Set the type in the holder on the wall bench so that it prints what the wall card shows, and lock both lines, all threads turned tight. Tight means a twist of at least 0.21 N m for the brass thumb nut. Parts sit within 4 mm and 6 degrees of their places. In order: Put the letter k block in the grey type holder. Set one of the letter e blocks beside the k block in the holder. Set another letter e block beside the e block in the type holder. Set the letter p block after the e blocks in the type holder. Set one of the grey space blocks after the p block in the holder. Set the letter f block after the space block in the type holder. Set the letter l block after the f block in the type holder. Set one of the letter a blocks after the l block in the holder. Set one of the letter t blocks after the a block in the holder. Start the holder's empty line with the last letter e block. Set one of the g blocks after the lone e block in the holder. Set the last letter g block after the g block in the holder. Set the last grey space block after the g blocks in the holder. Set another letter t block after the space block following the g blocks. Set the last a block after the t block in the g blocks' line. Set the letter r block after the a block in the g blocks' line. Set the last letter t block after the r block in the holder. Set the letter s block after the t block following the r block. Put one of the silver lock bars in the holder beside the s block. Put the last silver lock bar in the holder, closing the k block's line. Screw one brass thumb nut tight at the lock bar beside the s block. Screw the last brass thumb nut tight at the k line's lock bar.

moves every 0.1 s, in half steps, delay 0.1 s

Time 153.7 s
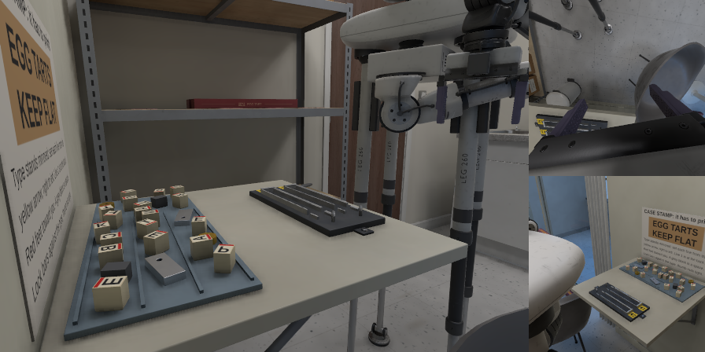C511 R601509407500600500575500434110e675480448

hold
B501502498
B505507492
B509514484
B514522475
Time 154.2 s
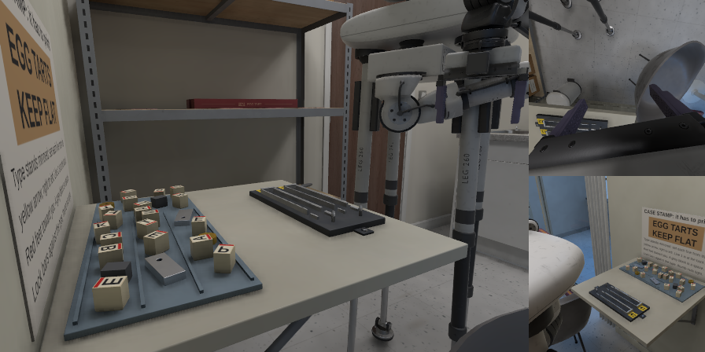C511 R600508406500600500574500433110e675480447

B519529468
B523534462
B525537458
B527540455
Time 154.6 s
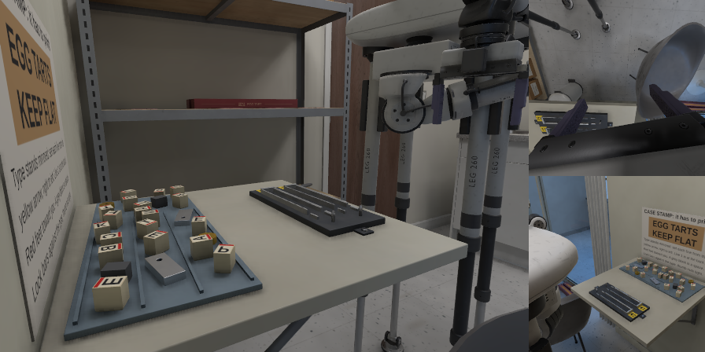C511 R592509395500600500567500426110e671480431

B528541454
B528541454
B527539455
B525536458
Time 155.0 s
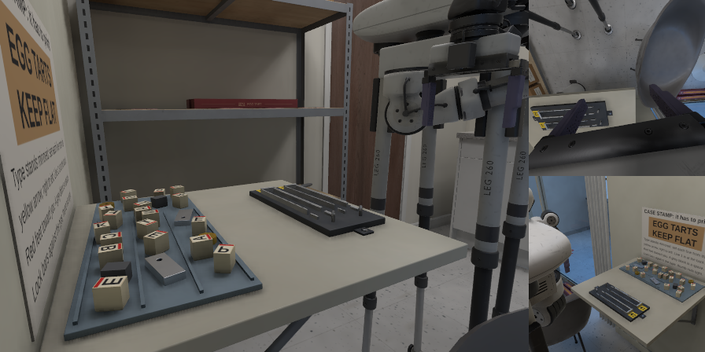C511 R579509382500600500557500418110e662479408

B522532463
B518527470
B513520477
B508513485
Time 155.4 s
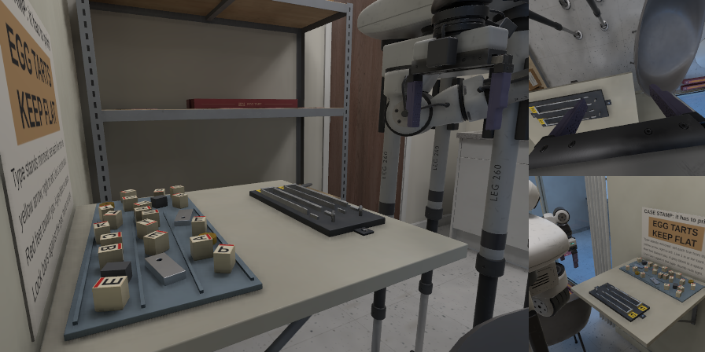C511 R568509374500600500548500413110e653479390

B504506493
hold
hold
hold
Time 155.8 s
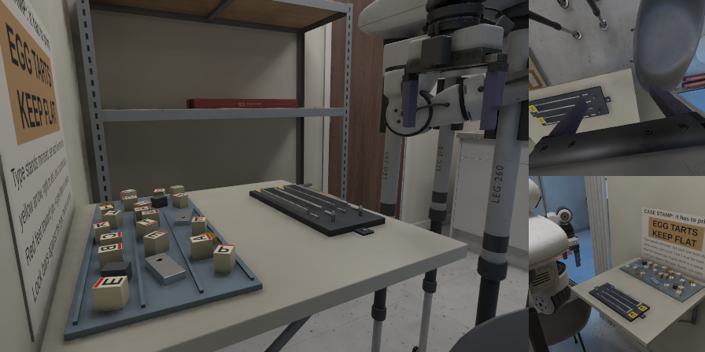C511 R566509373500600500547500412110e650480385

hold
hold
R480506523
R460514548
R437522577e458466474
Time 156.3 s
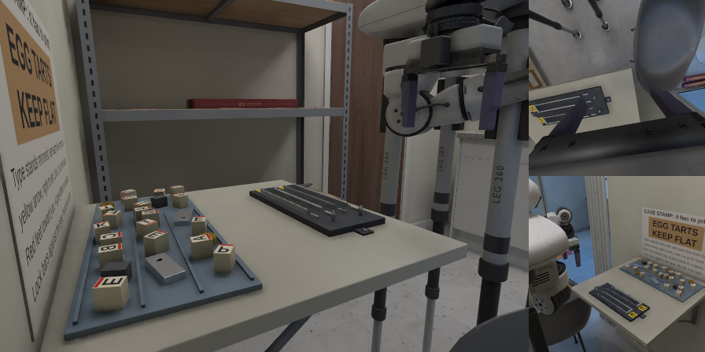C511 R565509374500600500547500412110e649479385

R421528593e439454467
R414530603e420446461
R412530605e401448455
R412530605e376474439
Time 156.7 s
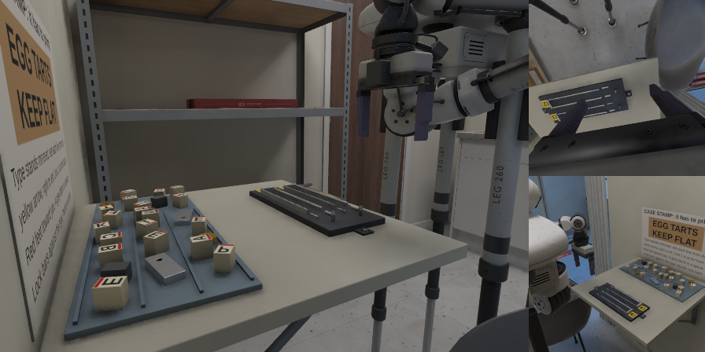C511 R550514392501600500547500412110e637470378

R412530605501502502500e350502429
R412530605e331520431
R415528601e321520449
R429524587e344520471
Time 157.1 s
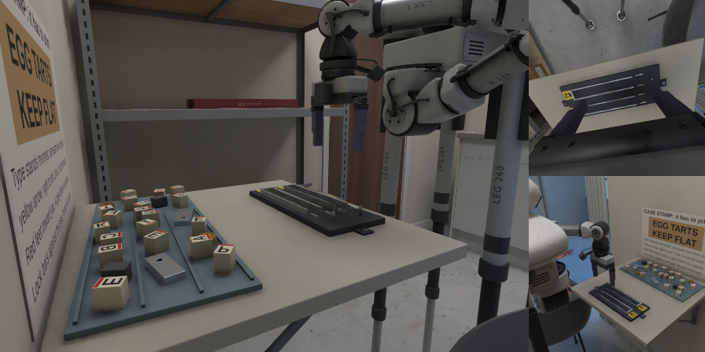C511 R532520413500600500546500411110e608468365

R447518565e385508492
R467510540
R482504519
R492504506
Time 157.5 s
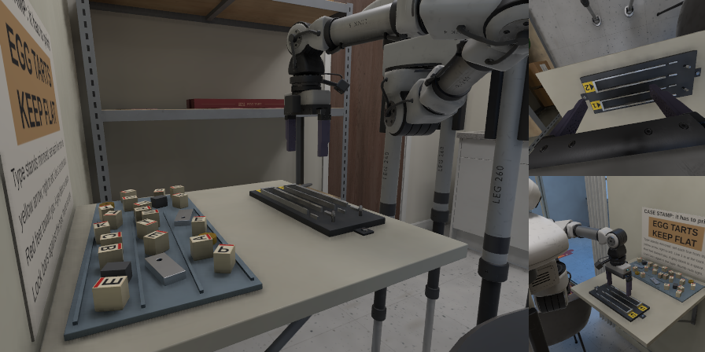C511 R520524427500600500546500411110e583469362

R498506501
hold
hold
hold
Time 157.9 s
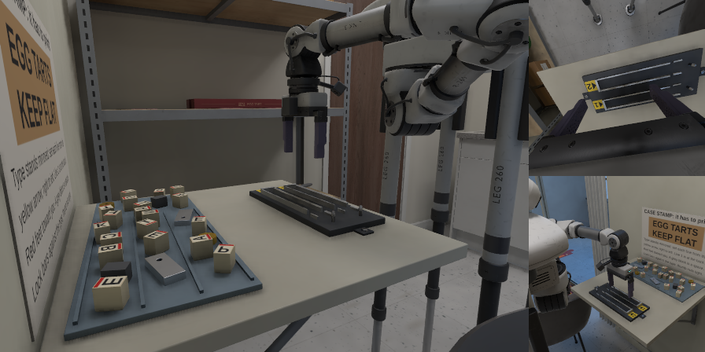C511 R520525428500600500546500411110e582469362

R472498487
R439496473
R407494457
R385492446
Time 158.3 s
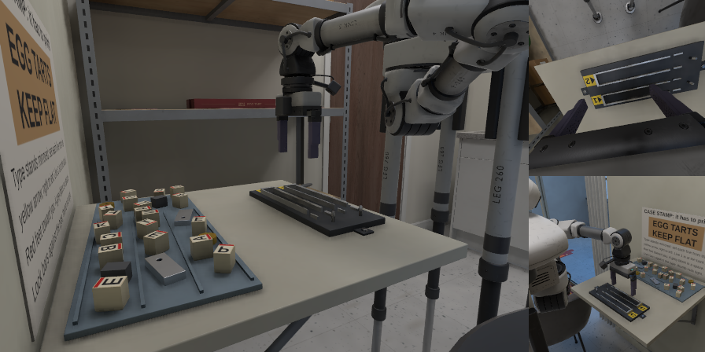C511 R514525425500600500546500411110e579470362

R374490441e429502512
R371490442e426502517
R371490442e423506520
R372492440e419508525
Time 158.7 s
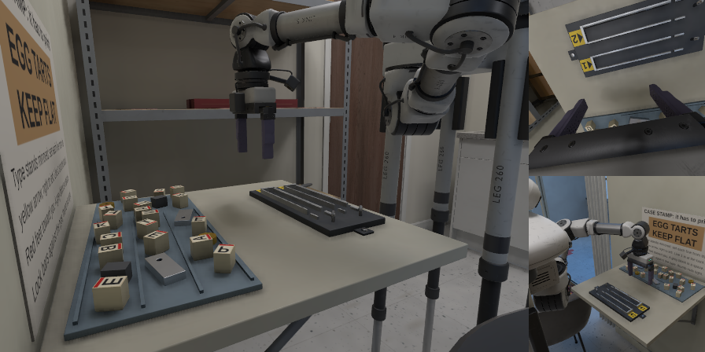C511 R490523414501600501546500411110e565471365

R372492440e415510531
R375492443
R395492453
R421494463
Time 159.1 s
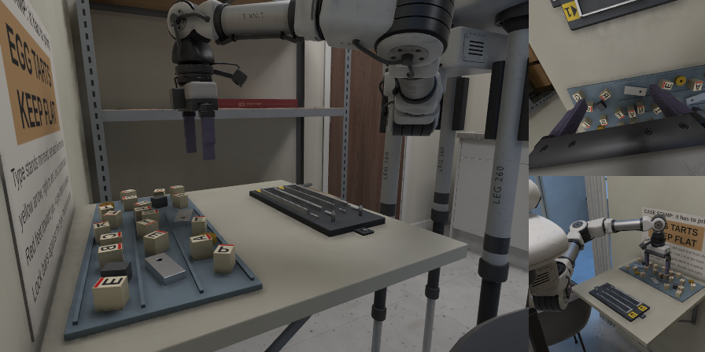C511 R464522402501600501546500411110e548473371

R453494477
R474498488
R491502495
R496504499
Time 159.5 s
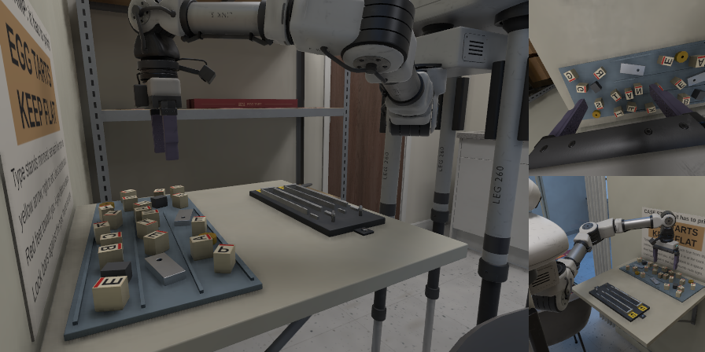C511 R453521396500600500546500411110e539475375

R500504500
hold
hold
hold
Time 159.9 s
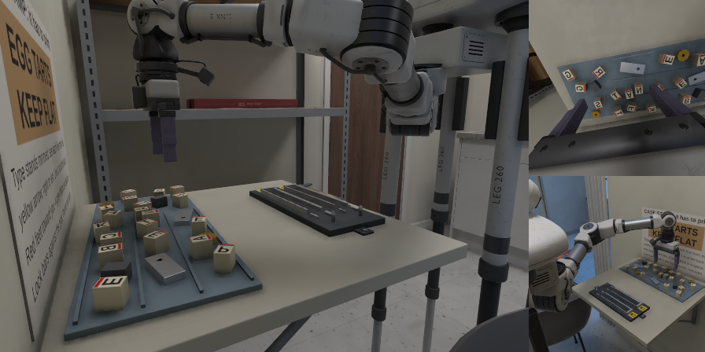C511 R452521396500600500546500411110e539475375

R510498480500498500500
R522498456
R536498431
R544498417
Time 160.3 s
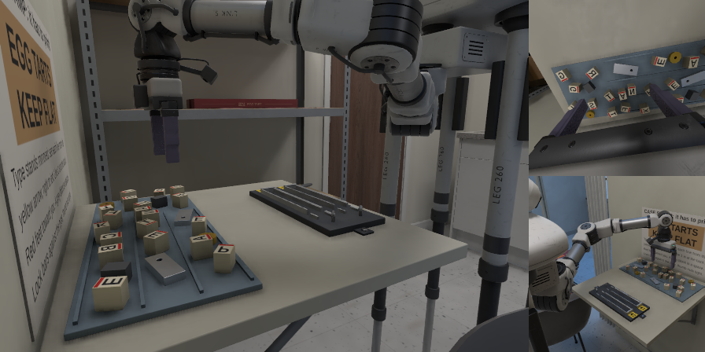C511 R455521390500600500547500412110e542475373

R546498410
R546498410
R540498424
R530498444
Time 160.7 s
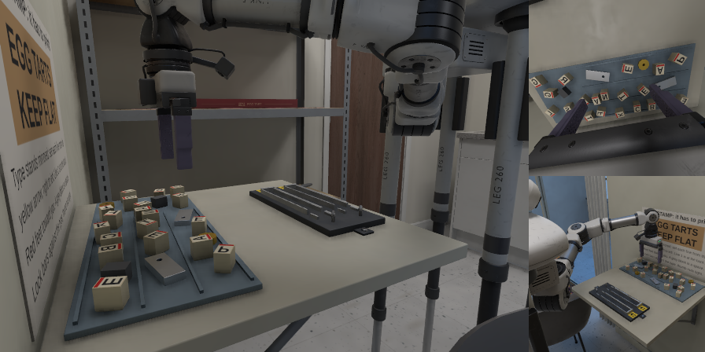C511 R465521373500600500547500412110e552476367

R516498467
R507500483
R502502494
R501506498
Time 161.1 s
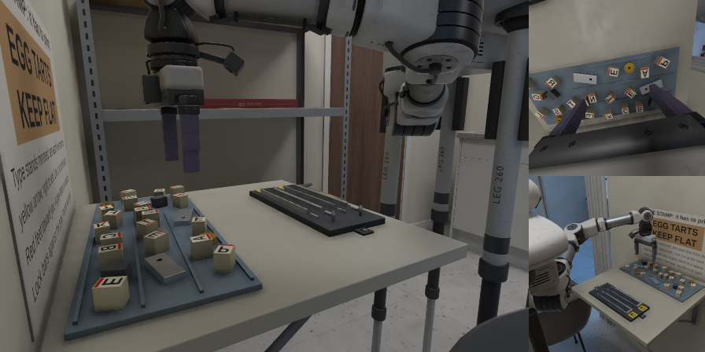C511 R468521366500600500547500412110e557476365

hold
hold
hold
R470516501499498504460
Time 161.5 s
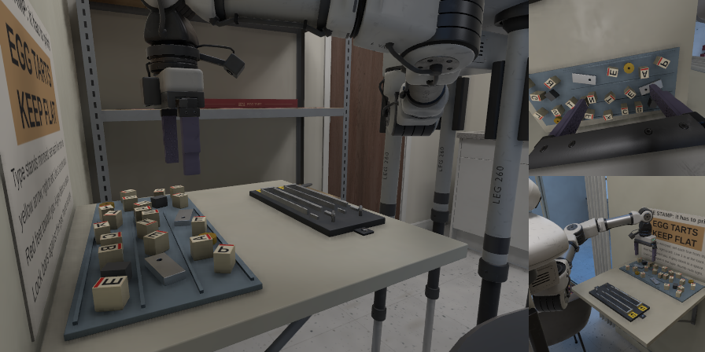C511 R468521366500600500547500412110e557477365

R435536499496496507460
R398558500495494509460
R379568499495492511500
R389562500492492512500
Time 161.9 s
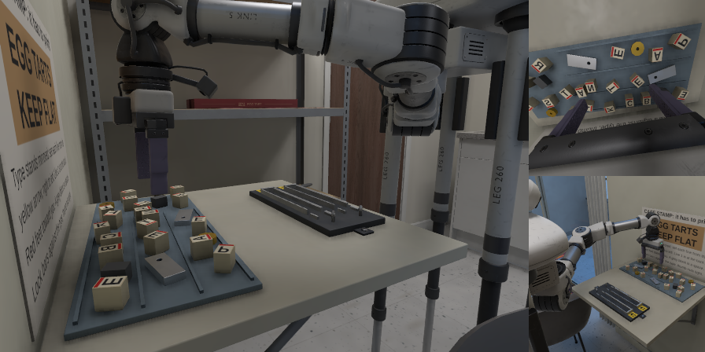C511 R453529366496600498550500413102e548480368

R415548499493492510460
R449528497496496507460
R473514498499498504466
R490508499
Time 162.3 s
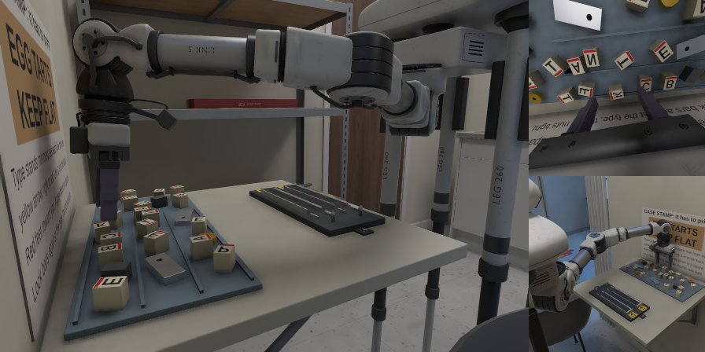C511 R438538366491599494553500415066e534487375

R496506501
R500504500
hold
hold
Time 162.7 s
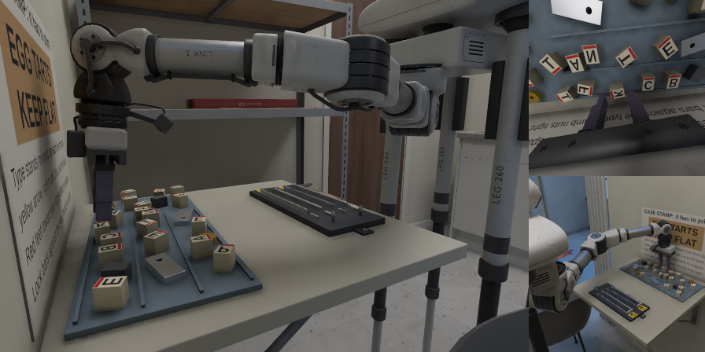C511 R437539366490599494553500415036e533487376

hold
R498516499
R498532499
R500536500
R500524500498500501500
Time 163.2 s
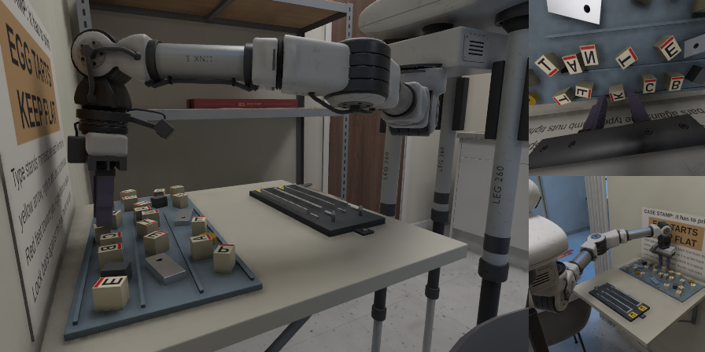C511 R437542366490599494553500415036e533489375

hold
hold
R500500500
R500500500502500501481
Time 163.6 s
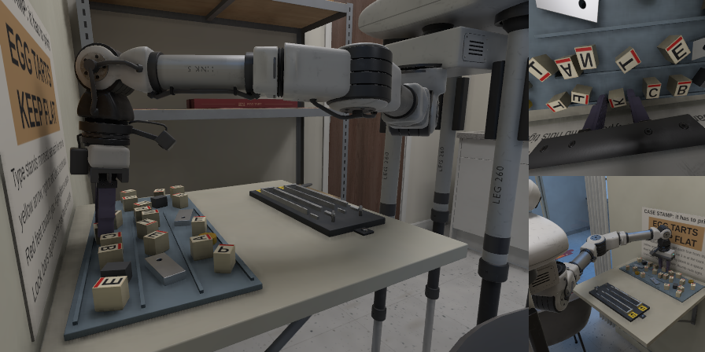C511 R437545366490599493553500415036e533490375

hold
hold
hold
hold
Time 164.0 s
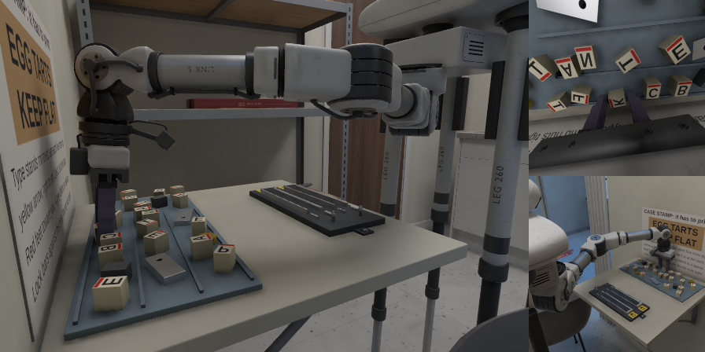C511 R437545366489599494553501415029e533490375

hold
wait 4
R500472500
R500446500
R504446501498494499500
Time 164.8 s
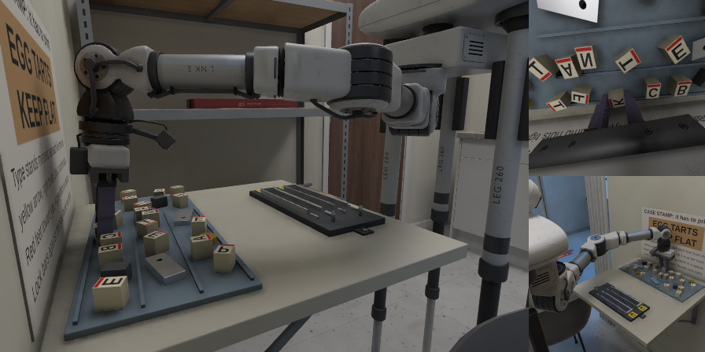C511 R437544366489599494553500415025e533490375

R507470504500484500500
R516492509501460498500
R527498515501436498500
R539500522500414500500
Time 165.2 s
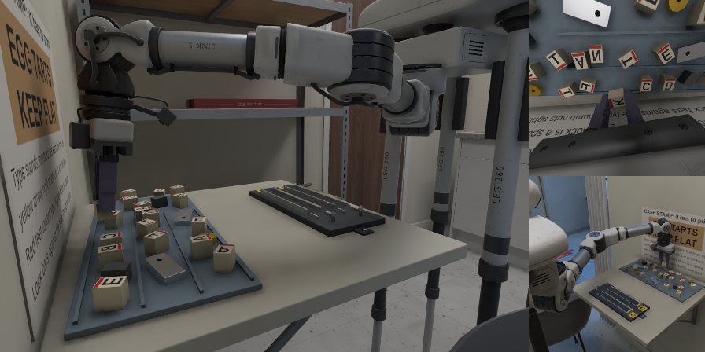C511 R439536367491599492564500423025e534485375

R547500525502396501500
R549500523502388501500
R549500525502386499500
R548500527502386499500
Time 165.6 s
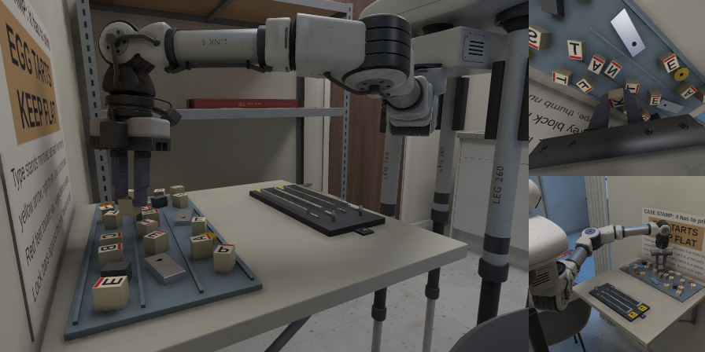C511 R447536371497599488598501481025e539481373

R548500527501384498500
R551500526500384500500e523474494
R551500526500384500500e525474493
R549498525502386501500e530476492
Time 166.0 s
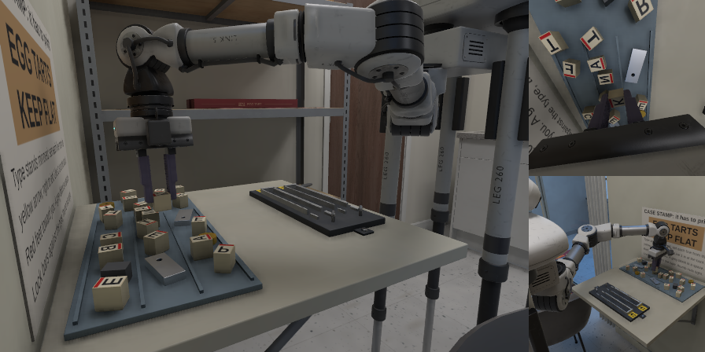C511 R457536377507599490581500559025e543477372

R549500525502386499500
R549500525502384501500
R548500527500384500500e542498479
R549500525500386500500e547504477
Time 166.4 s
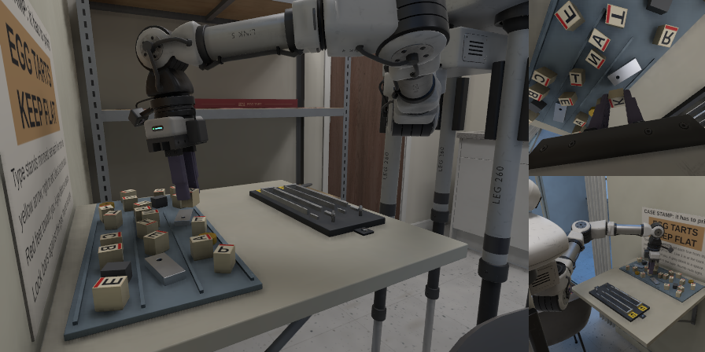C511 R468536382511599498513500599025e550472370

R549502525502386499500e552514474
R551500526502384499500e559504478
R551500526502384499500e560512476
R549498525500386500500e564500482
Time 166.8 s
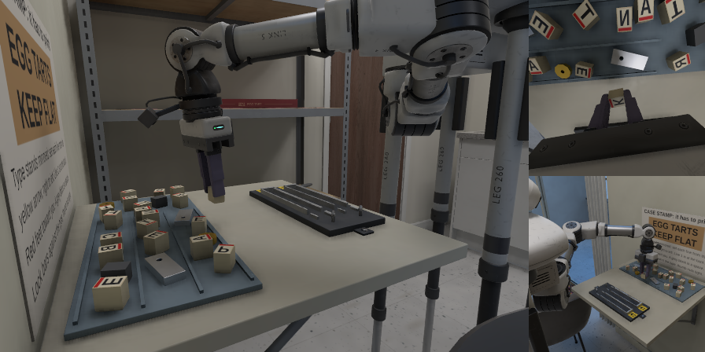C511 R478537388509599508437500578025e561474365

R549504525500386500500e568502483
R551514526500386500500e565504486
R549526525502388499500e562502490
R540528521502406499500e549512490
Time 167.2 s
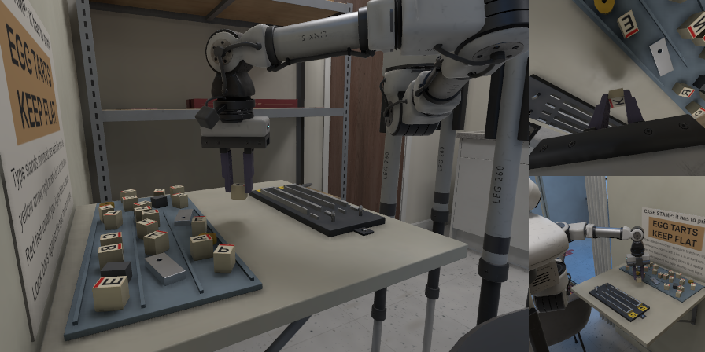C511 R488537393500599511400499508025e574474361

R529522515502430501500e538512493
R518514510500458500500e522506496
R509508505500478500500
R503506503
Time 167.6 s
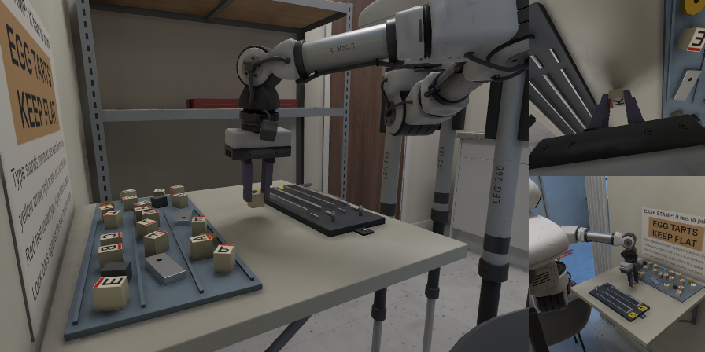C511 R494542396494599511410499457025e582476360

R500508500501498498500
hold
R500502500500500500500
hold
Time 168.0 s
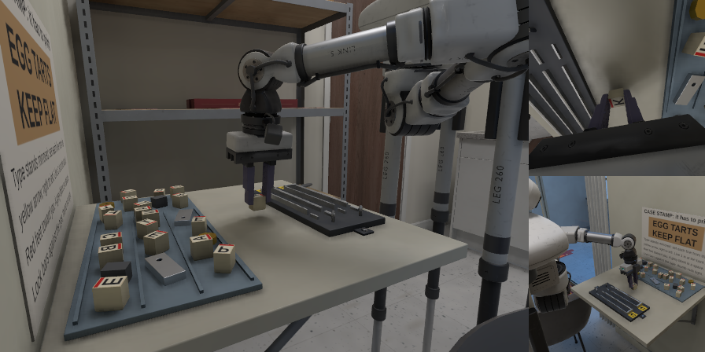C511 R495543397495599511411500454025e582476360

hold
hold
R500504500
R500510500
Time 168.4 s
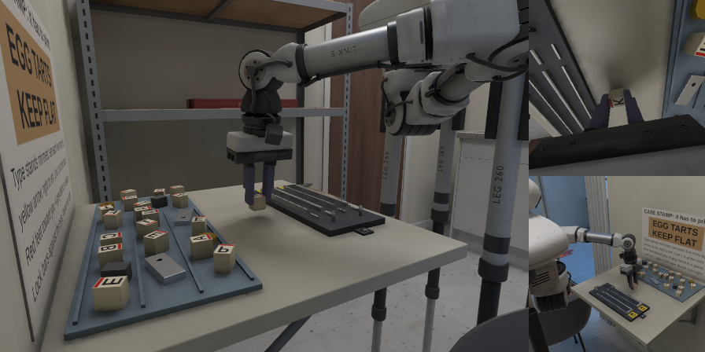C511 R495543397494599511411500454025e583476360

R500512500
R500512500
R500510500
R500510500
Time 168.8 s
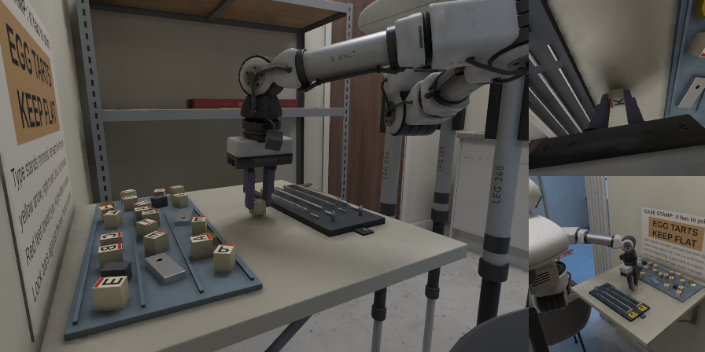C511 R495546397494599511411500454025e582477360

R500508500
R500508500
R500508500
R500500500
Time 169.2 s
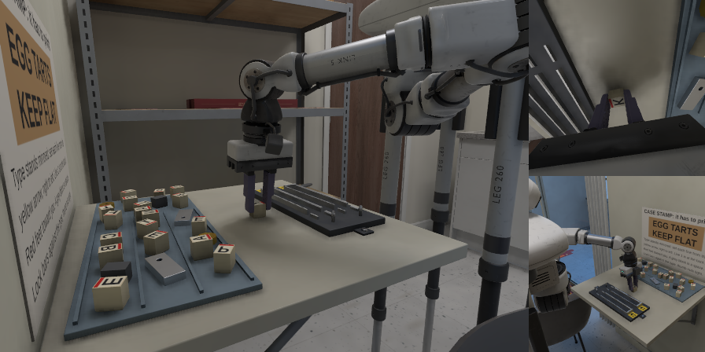C511 R495547397494599511411500454025e582477360

hold
hold
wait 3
R500500500500500500512
hold
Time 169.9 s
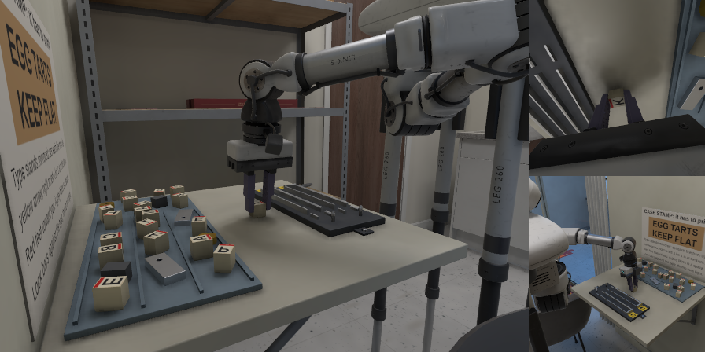C511 R495547397494599511411500454025e582477360

hold
hold
R500492500
R500466500
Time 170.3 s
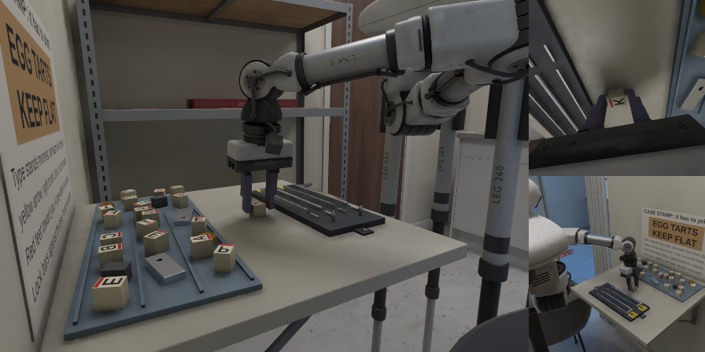C511 R495547397494599511411500454037e582477360

R500446500
R499452502500506500500
R499472502498520499500
R498486499498540499500
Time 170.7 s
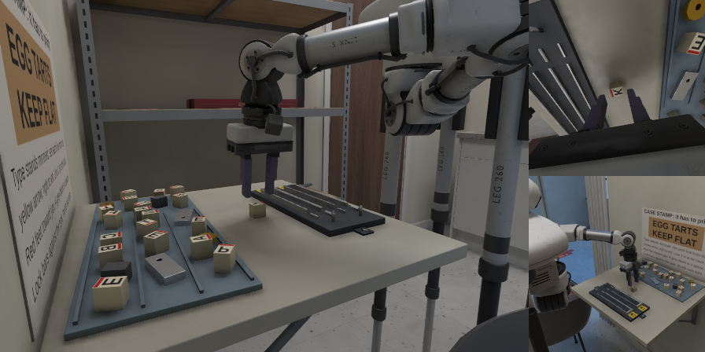C511 R495539397494599511411500455037e583474361

R498492499498562499500
R500496500496584499500
R500500500496598499500
R500500500496604501500e473532494
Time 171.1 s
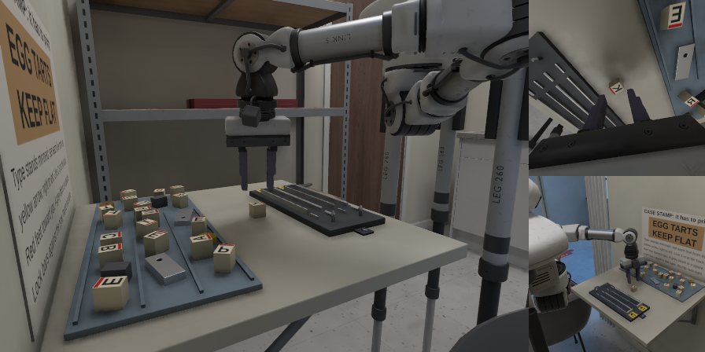C511 R495537397499599510400500494037e580476360

R500500500496606501500
R500500500495606503500
R500502500497604503500
R500500500497604503500
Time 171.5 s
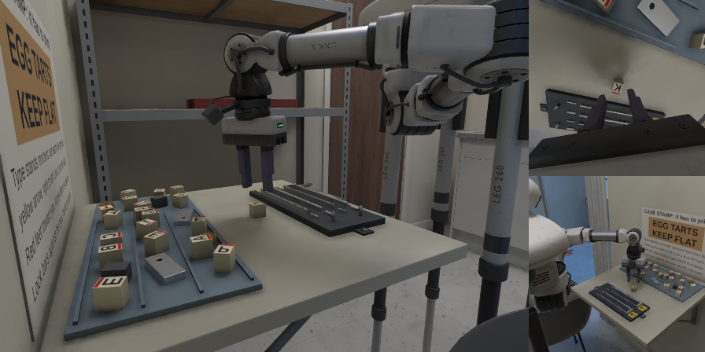C511 R495537397505600506423500563037e575482359

R500500500497604503500
R500500500497606503500
R500500500499606504500
R500500500501604504500
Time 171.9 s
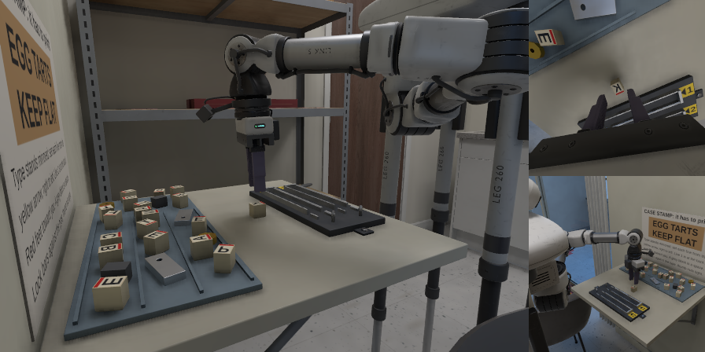C511 R495537397505600500486500599037e573486358

R500500500501604502500e502532494
R500502500501604502500
R500504500501600502500e507506498
R500510500501582502500e513486500
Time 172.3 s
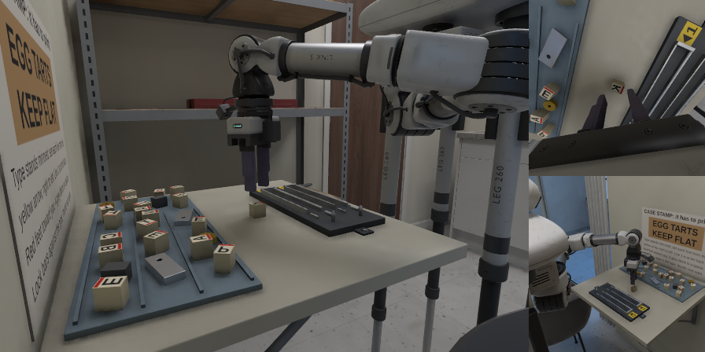C511 R495537397502600499557500582037e573492358

R500512500502560501500
R500512500502534501500
R500510500500516500500
R500508500500506500500
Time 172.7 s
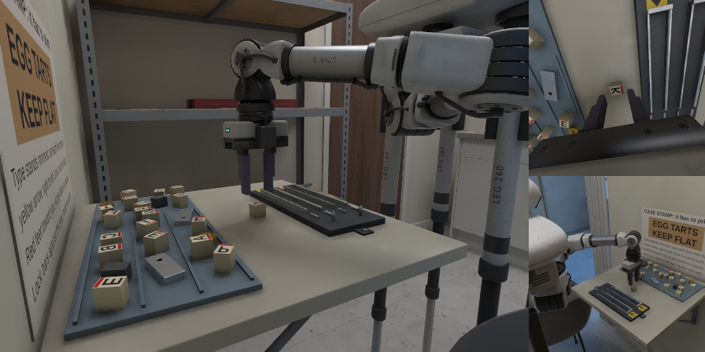C511 R495539397500600500587500549037e575491357

R500506500
hold
hold
hold
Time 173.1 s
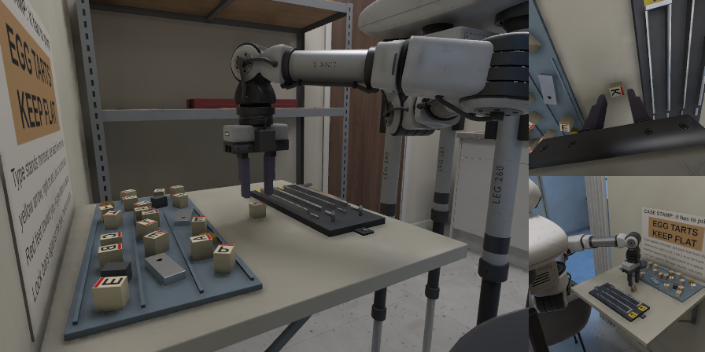C511 R495540397500600500588500547037e575492357

R500510500
R500522500500502500500
R499530502
R499528502
R500522500
